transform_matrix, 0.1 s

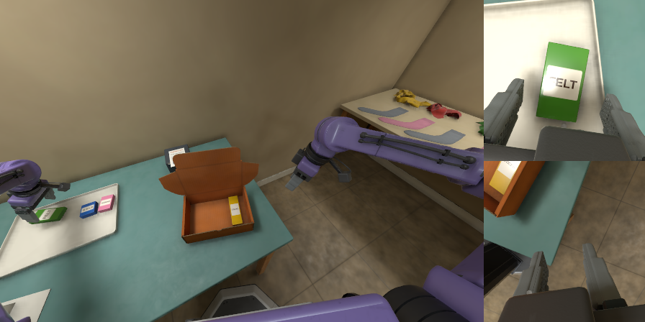R 426 -217 202, 6 25 -97, 76 -64 -11, 40. L 514 714 68, -2 41 -91, 100 4 0, 85. Base. Camera 130 -9 637, 68 -8 -72, -12 -99 0
right matrix: 0.644 0.762 0.064 0.426 0.730 -0.638 0.246 -0.217 0.228 -0.112 -0.967 0.202; gripper: 0.040
left matrix: -0.032 0.999 -0.016 0.514 0.913 0.036 0.407 0.714 0.407 -0.002 -0.913 0.068; gripper: 0.085
base: 0.000 0.000 0.000

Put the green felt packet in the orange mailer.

right matrix: 0.644 0.762 0.064 0.426 0.730 -0.637 0.247 -0.217 0.228 -0.112 -0.967 0.202
left matrix: -0.026 1.000 -0.012 0.513 0.913 0.028 0.408 0.707 0.408 -0.001 -0.913 0.035; gripper: 0.067
